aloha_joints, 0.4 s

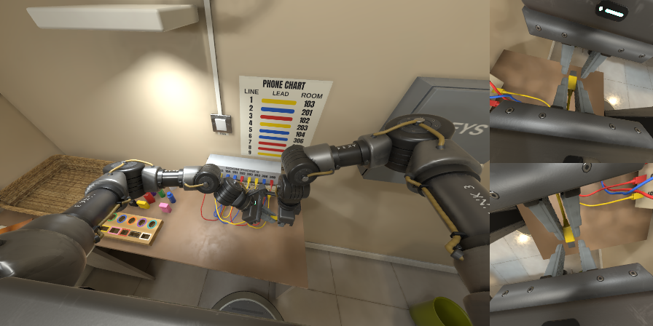R joints 90 12 -110 113 -71 -7 102, 421 -92 986, 0 0 -100, 100 -5 0, 26. L joints 62 25 -90 106 -36 -8 61, 425 -56 985, -4 -77 -64, -100 5 1, 14. Torso joints 874. Base. Camera 131 10 1571, 69 9 -72, 12 -99 0
[1.088, 0.431, -1.568, 1.846, -0.634, -0.140, 1.072, 0.12, 1.575, 0.209, -1.924, 1.966, -1.242, -0.128, 1.784, 0.24, 0.874, 0.000, 0.000, 0.000]

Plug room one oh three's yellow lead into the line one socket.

[1.054, 0.589, -1.533, 1.925, -0.590, -0.197, 1.103, 0.00, 1.674, 0.299, -1.975, 2.072, -1.195, -0.088, 1.786, 0.24, 0.873, 0.000, 0.000, 0.000]
